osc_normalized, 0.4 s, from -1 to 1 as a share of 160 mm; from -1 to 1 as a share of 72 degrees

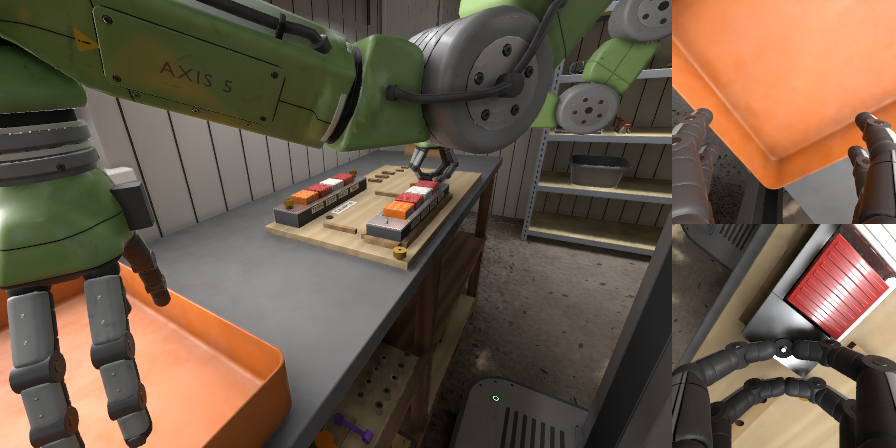R 395 -158 909, 0 0 -100, 77 63 0, 12, tips 19 -14 131, 18 14 131, -18 6 131, -18 -5 131. L 412 598 967, 0 0 -100, 83 -56 0, 126, tips 18 74 147, 18 -74 147, -18 -74 147, -18 74 147. Base. Camera 156 652 1152, 52 -75 -40, -83 -55 -6

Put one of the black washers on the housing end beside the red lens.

[0.001, 0.003, -0.020, 0.000, 0.000, 0.000, 1.00, 0.000, -0.016, 0.003, 0.000, 0.020, 0.008, 0.000, 0.016, 0.006, 0.000, -0.020, 0.007, 0.000, 0.000, 0.000, 0.000, 0.000, 0.000, -1.00, 0.000, 0.000, 0.000, 0.000, 0.000, 0.000, 0.000, 0.000, 0.000, 0.000, 0.000, 0.000, 0.000, 0.000, 0.000]
